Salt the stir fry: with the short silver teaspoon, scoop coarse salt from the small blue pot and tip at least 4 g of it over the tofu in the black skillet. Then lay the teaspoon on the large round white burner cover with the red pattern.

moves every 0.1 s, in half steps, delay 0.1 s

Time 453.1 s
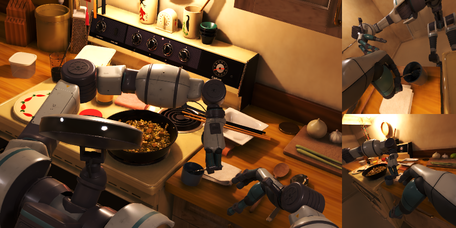C532 R566762569432570523523490597098t521499653i530617655m506617655e596745418 L552780622502599488487512598000t524451633i527431635m509446588e441728663

L513478499502500517500e542492487
L510478500501500513500e530502492
L506484501500498510500e522510495
L504490501501500506500e513508497
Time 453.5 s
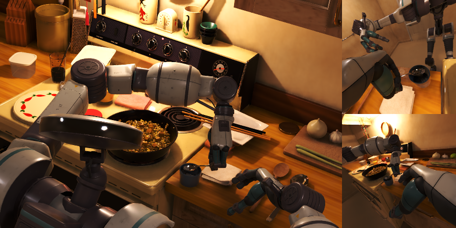C532 R566762568432570523523490597098t521499653i530617655m506617655e596745418 L554775622490599490485509598000t524451633i527431635m509446588e450726660

hold
hold
hold
hold
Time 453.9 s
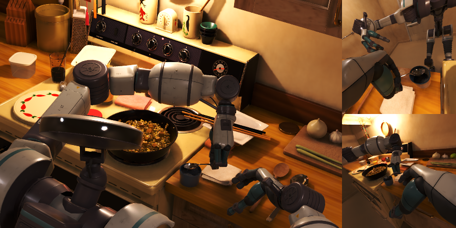C532 R566762568432570523523490597098t521499653i530617655m506617655e596745418 L554775622488599490486508599000t524451633i527431635m509446588e451726659

hold
hold
hold
hold
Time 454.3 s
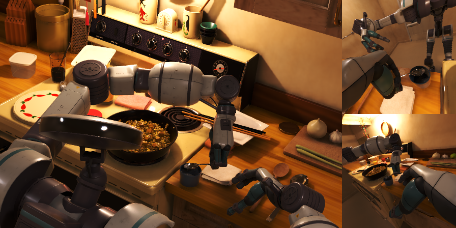C532 R566762569432570523523490597098t521499653i530617655m506617655e596745418 L554775622489599490485508599000t524451633i527431635m509446588e451726659

hold
hold
hold
hold
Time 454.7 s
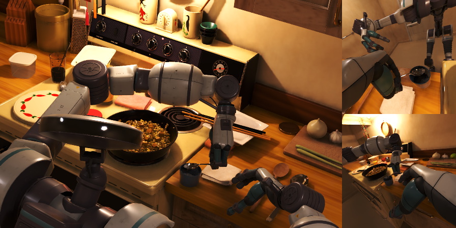C532 R566762569432570523523490597098t521499653i530617655m506617655e596745418 L554775622489599490485508599000t524451633i527431635m509446588e451726659

hold
hold
hold
hold
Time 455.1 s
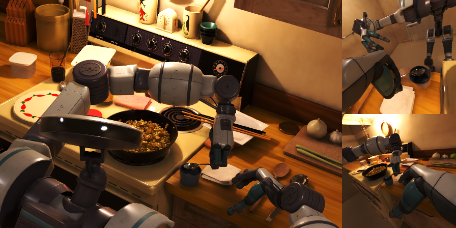C532 R566762569432570523523490597098t521499653i530617655m506617655e596745418 L554775622489599490485508599000t524451633i527431635m509446588e451726659

hold
hold
Lt502496498i500503499m500500499
hold
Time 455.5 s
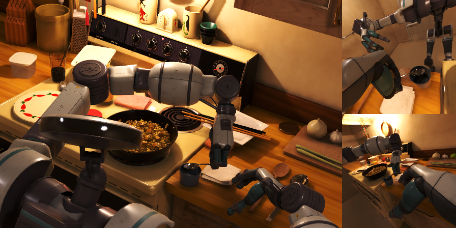C532 R566762569432570523523490597098t521499653i530617655m506617655e596745418 L554775622489599490485508599000t524451633i527431635m509446588e451726659

hold
hold
hold
hold
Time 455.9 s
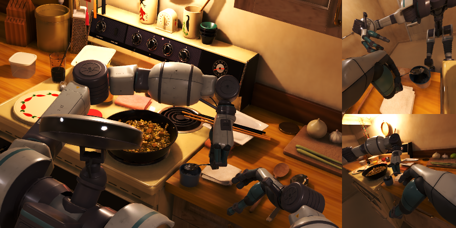C532 R566762569432570523523490597098t521499653i530617655m506617655e596745418 L554775622489599490485508599000t524451633i527431636m509446587e451726659

hold
hold
hold
hold
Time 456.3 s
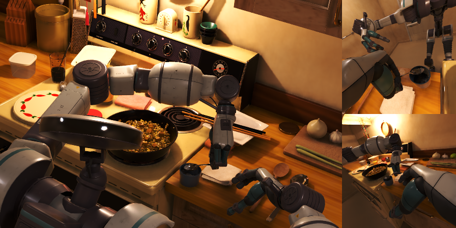C532 R566762569432570523523490597098t521499653i530617655m506617655e596745418 L554775622489599490485508599000t524451633i527431636m509446587e451726659

hold
hold
hold
Lm500500501
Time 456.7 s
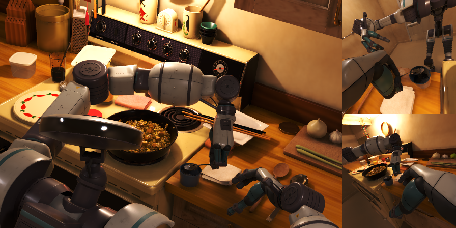C532 R566762569432570523523490597098t521499653i530617655m506617655e596745418 L554775622489599490485508599000t524451633i527431636m509446587e451726659

hold
hold
hold
hold
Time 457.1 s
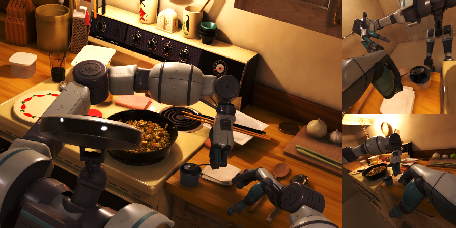C532 R566762569432570523523490597098t521499653i530617655m506617655e596745418 L554775622489599490485508599000t524451633i527431636m509446588e451726659

hold
hold
hold
hold
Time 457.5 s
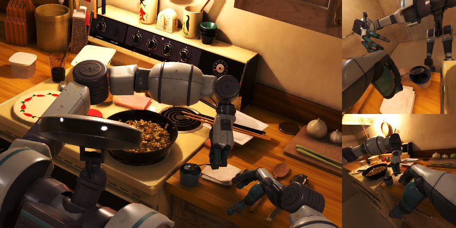C532 R566762569432570523523490597098t521499653i530617655m506617655e596745418 L554775622489599490485508599000t524451633i527431636m509446588e451726659

hold
hold
hold
hold
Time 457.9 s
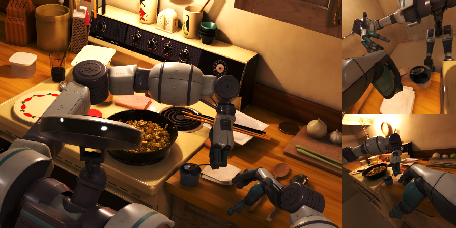C532 R566762569432570523523490597098t521499653i530617655m506617655e596745418 L554775622489599490485508599000t524451633i527431636m509446588e451726659

hold
hold
hold
hold
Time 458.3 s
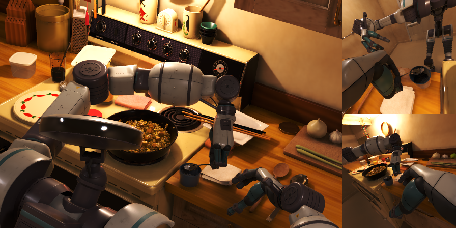C532 R566762569432570523523490597098t521499653i530617655m506617655e596745418 L554775622489599490485508599000t524451633i527431636m509446588e451726659

hold
hold
hold
hold
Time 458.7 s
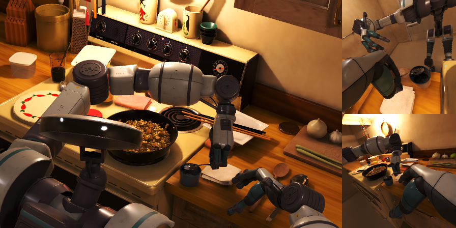C532 R566762569432570523523490597098t521499653i530617655m506617655e596745418 L554775622489599490485508599000t524451633i527431636m509446588e451726659

hold
hold
hold
hold
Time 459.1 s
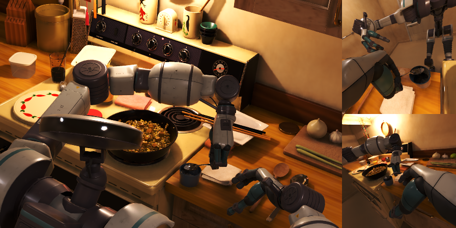C532 R566762569432570523523490597098t521499653i530617655m506617655e596745418 L554775622489599490485508599000t524451633i527431636m509446588e451726659

hold
hold
hold
hold
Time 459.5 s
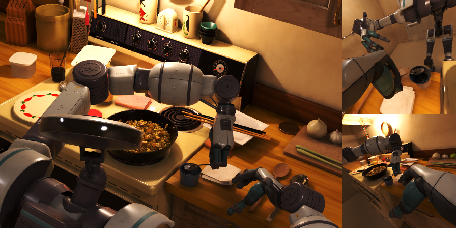C532 R566762569432570523523490597098t521499653i530617655m506617655e596745418 L554775622489599490485508599000t524451633i527431636m509446588e451726659

hold
hold
hold
hold
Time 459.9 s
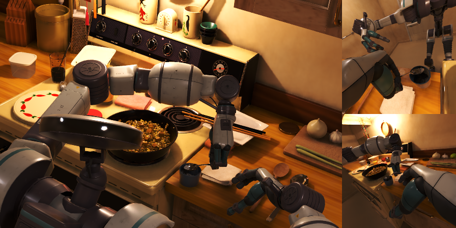C532 R566762569432570523523490597098t521499653i530617655m506617655e596745418 L554775622489599490485508599000t524451633i527431636m509446588e451726659

hold
hold
hold
Lt501497499
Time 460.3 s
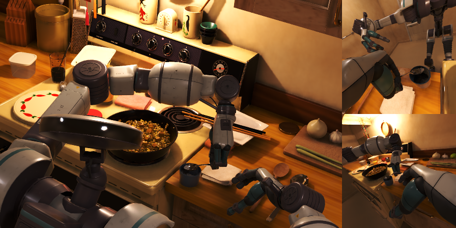C532 R566762569432570523523490597098t521499653i530617655m506617655e596745418 L554775622489599490485508599000t524451633i527431636m509446588e451726659

hold
hold
hold
hold
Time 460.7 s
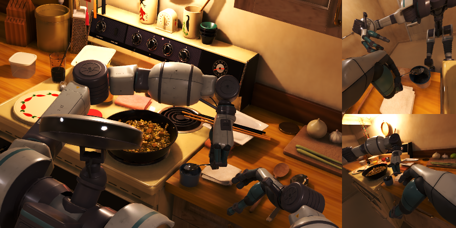C532 R566762569432570523523490597098t521499653i530617655m506617655e596745418 L554775622489599490485508599000t524451633i527431636m509446588e451726659

hold
hold
hold
hold
